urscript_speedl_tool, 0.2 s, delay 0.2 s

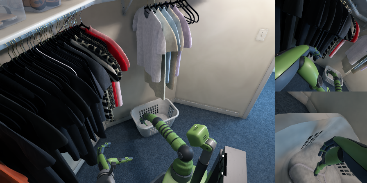R 1 1772 1390, 29 96 5, -69 18 70, 45, tips 15 11 147, 23 71 144, 6 71 144. L -128 757 431, 47 53 70, 84 -2 -55, 118, tips 15 27 141, 23 -110 144, 6 -110 144. Camera 1948, -3 66 75, 100 5 0

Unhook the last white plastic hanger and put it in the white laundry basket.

speedl(in_tool([-0.012, -0.018, -0.180, -0.15, 0.02, -0.06]), a=5) # right
rq_move(157) # right
set_thumb([0.000, 0.000, 0.000]) # right
set_index([0.000, 0.000, 0.000]) # right
set_middle([0.000, 0.000, 0.000]) # right
speedl(in_tool([0.000, 0.000, 0.000, 0.00, 0.00, 0.00]), a=5) # left
rq_move(0) # left
set_thumb([0.000, 0.000, 0.000]) # left
set_index([0.000, 0.000, 0.000]) # left
set_middle([0.000, 0.000, 0.000]) # left
